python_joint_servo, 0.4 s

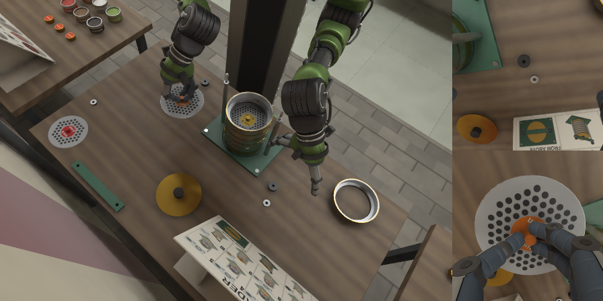R joints -35 -22 123 -38 -87 -112, 333 -128 178, 0 0 -100, -80 59 0, 4, tips 0 -11 145, 12 9 147, -12 10 147. L joints -6 -11 115 -32 -84 -122, 423 241 177, -3 -3 -100, 58 81 -4, 126, tips 0 85 139, 12 -84 141, -12 -84 141. Torso joints 751. Base. Camera 788 147 851, -45 -12 -89, -35 93 6
right.servo_j([-0.609, -0.381, 2.150, -0.658, -1.524, -1.949])
right.gripper.move(0.004)
right.move_thumb(0.000, -0.011, 0.145)
right.move_index(0.012, 0.009, 0.147)
right.move_middle(-0.012, 0.010, 0.147)
left.servo_j([-0.096, -0.187, 2.001, -0.561, -1.468, -2.136])
left.gripper.move(0.126)
left.move_thumb(0.000, 0.085, 0.139)
left.move_index(0.012, -0.084, 0.141)
left.move_middle(-0.012, -0.084, 0.141)
torso.move(0.751)
base.move(0.000, 0.000, 0.000)

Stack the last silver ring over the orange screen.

right.servo_j([-0.822, -0.187, 2.114, -0.619, -1.582, -2.135])
right.gripper.move(0.000)
right.move_thumb(0.000, -0.008, 0.144)
right.move_index(0.012, 0.008, 0.146)
right.move_middle(-0.012, 0.008, 0.146)
left.servo_j([0.240, -0.202, 1.853, -0.500, -1.172, -2.285])
left.move_index(0.012, -0.083, 0.141)
left.move_middle(-0.012, -0.085, 0.140)
